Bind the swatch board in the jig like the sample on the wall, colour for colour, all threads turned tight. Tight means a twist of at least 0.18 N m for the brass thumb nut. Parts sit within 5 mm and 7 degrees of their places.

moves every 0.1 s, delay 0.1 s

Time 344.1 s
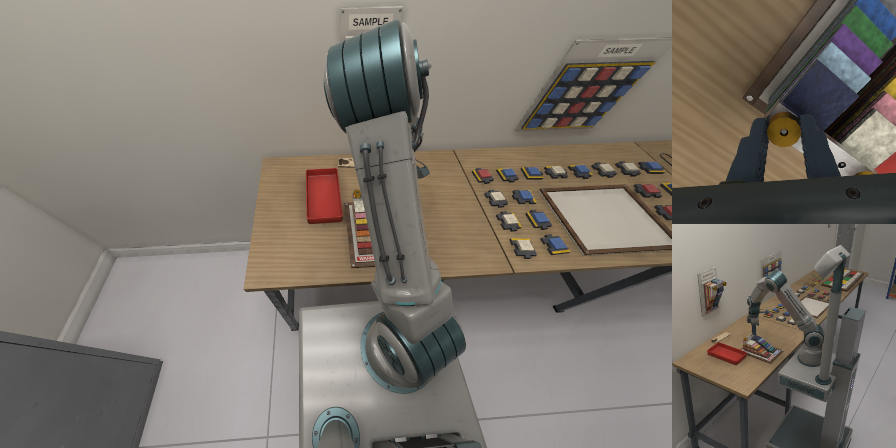C556 R542651383500600500418500443026e507537324 E495556

R500500500500545500500
R500500500500529500500
R500501500499513500500
hold
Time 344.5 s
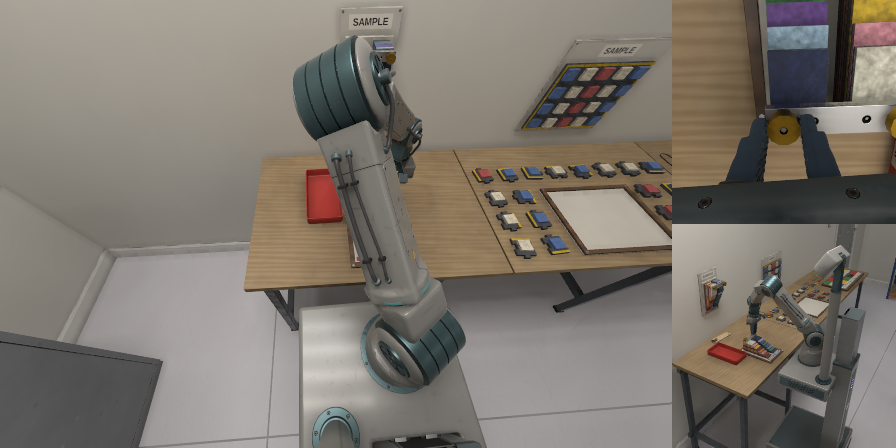C556 R542651383501600500400501493026e502539325 E495556

hold
R500501500500511500500
R500501500500520500500
R500501499500516500500
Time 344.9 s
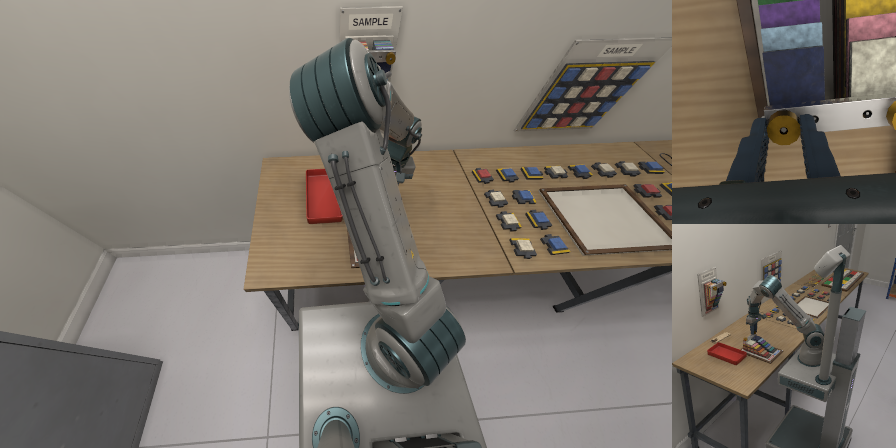C556 R542651383501600499400501504026e500540325 E495556

hold
hold
R500500499500501500516
hold
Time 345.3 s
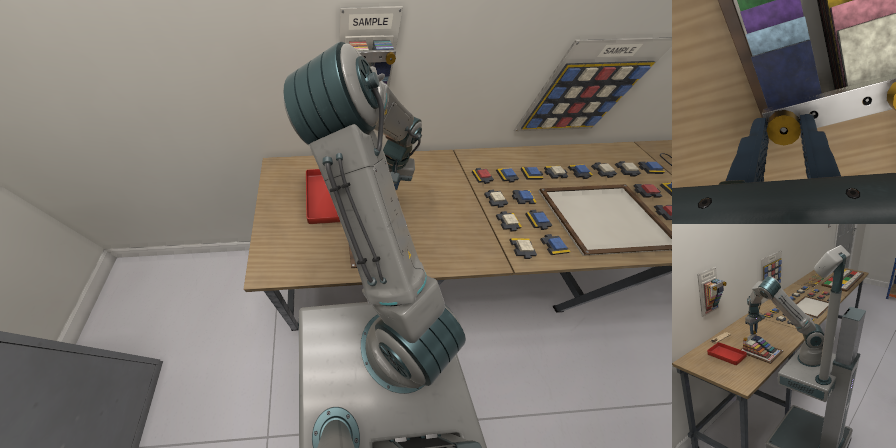C556 R542651383501600500401501513026e500541325 E495556

R500500500500501500500
hold
R500499500
R500494500
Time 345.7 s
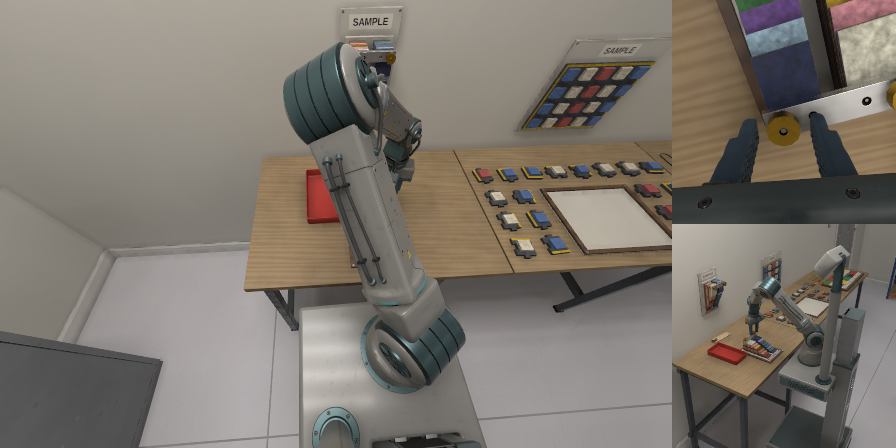C556 R542651383501600500401501514042e500541325 E495556

R500487500
R500477500
R500468500500500500538
R500459499
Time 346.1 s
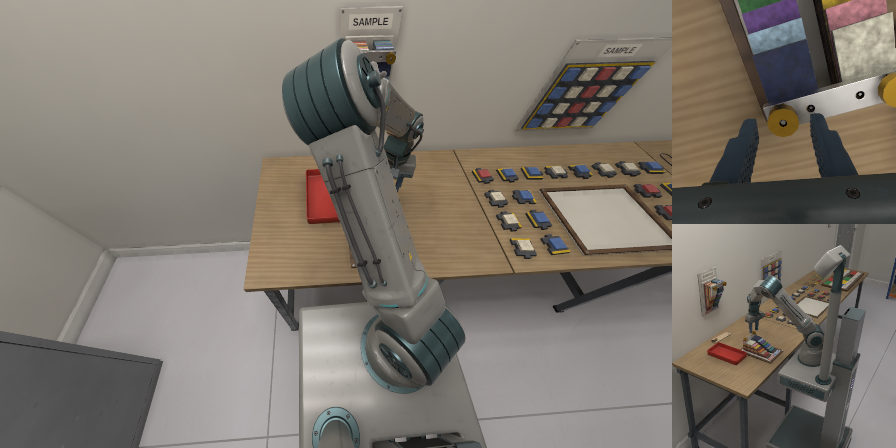C556 R542646383501600500401501514042e500539322 E495556

R501454499
R501455499
R501462499
R500474500
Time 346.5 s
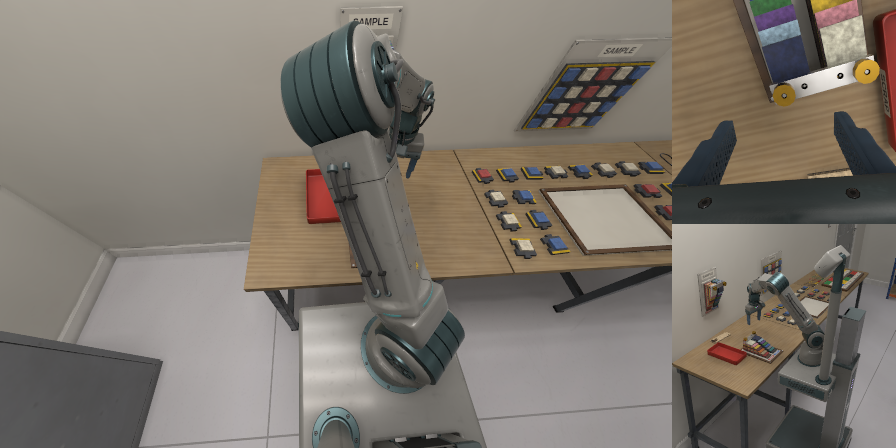C556 R542626383501600500401501515080e502531312 E495556

R500485501
R500493500
hold
hold
